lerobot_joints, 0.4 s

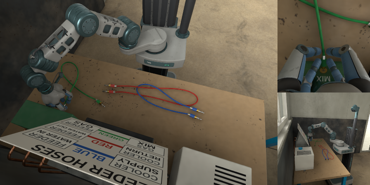R joints 59 -23 41 75 0 63 -75, 528 -420 62, 0 0 -100, 78 62 0, 27, tips 0 -22 157, 22 0 157, 0 24 157, -23 0 157. Torso joints 586. Base. Camera 790 71 830, -45 -12 -88, -19 98 -4
{"j1.pos": 58.8, "j2.pos": -22.9, "j3.pos": 41.4, "j4.pos": 75.3, "j5.pos": 0.2, "j6.pos": 63.2, "j7.pos": -74.5, "grip.pos": 17, "thumb_x.pos": 0.0, "thumb_y.pos": -22.5, "thumb_z.pos": 157.3, "index_x.pos": 22.0, "index_y.pos": 0.0, "index_z.pos": 157.5, "middle_x.pos": 0.0, "middle_y.pos": 23.6, "middle_z.pos": 157.1, "ring_x.pos": -23.3, "ring_y.pos": 0.0, "ring_z.pos": 156.7, "t1.pos": 585.7, "forward.pos": 0.0, "left.pos": 0.0, "turn_left.pos": 0.0}

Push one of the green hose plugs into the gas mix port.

{"j1.pos": 61.8, "j2.pos": -24.6, "j3.pos": 37.5, "j4.pos": 83.3, "j5.pos": -3.1, "j6.pos": 56.0, "j7.pos": -72.5, "grip.pos": 14, "thumb_x.pos": 0.0, "thumb_y.pos": -18.6, "thumb_z.pos": 157.0, "index_x.pos": 21.4, "index_y.pos": 0.0, "index_z.pos": 157.2, "middle_x.pos": 0.0, "middle_y.pos": 20.7, "middle_z.pos": 157.5, "ring_x.pos": -21.1, "ring_y.pos": 0.0, "ring_z.pos": 157.6, "t1.pos": 585.7, "forward.pos": 0.0, "left.pos": 0.0, "turn_left.pos": 0.0}
